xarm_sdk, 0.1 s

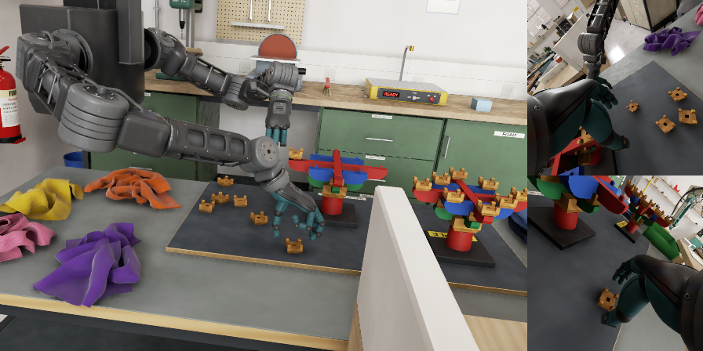R 617 -137 57, -1 0 -100, 94 34 0, 70, tips 15 4 124, 24 89 125, 7 89 125, -10 40 66. L 491 76 183, 0 1 -100, -24 97 1, 70, tips 15 -4 124, 24 -89 126, 7 -90 126, -10 -41 64. Base. Camera 783 -1106 549, -24 91 -34, 96 28 7
right.set_servo_cartesian([617.2, -136.6, 57.0, -179.7, -0.2, 109.7])
right.set_gripper_position(620)
right.move_thumb(15.0, 4.0, 124.1)
right.move_index(23.8, 88.9, 125.2)
right.move_middle(6.6, 89.0, 125.1)
right.move_ring(-9.9, 40.0, 65.9)
left.set_servo_cartesian([490.7, 76.0, 182.5, 179.3, 0.3, -165.9])
left.set_gripper_position(623)
left.move_thumb(15.0, -4.1, 124.3)
left.move_index(23.9, -89.4, 125.6)
left.move_middle(6.6, -89.6, 125.5)
left.move_ring(-9.8, -40.7, 64.5)
base.move(0.0, 0.0, 0.0)

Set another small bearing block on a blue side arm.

right.set_servo_cartesian([617.3, -136.7, 57.1, -179.8, -0.1, 109.7])
right.set_gripper_position(621)
right.move_index(23.7, 89.1, 125.2)
right.move_middle(6.6, 89.2, 125.1)
right.move_ring(-9.9, 40.0, 66.0)
left.set_servo_cartesian([446.6, 70.6, 150.8, 179.7, 0.0, -163.0])
left.set_gripper_position(622)
left.move_thumb(15.1, -4.1, 124.3)
left.move_index(23.8, -89.6, 125.5)
left.move_middle(6.6, -90.0, 125.5)
left.move_ring(-9.8, -40.3, 65.8)
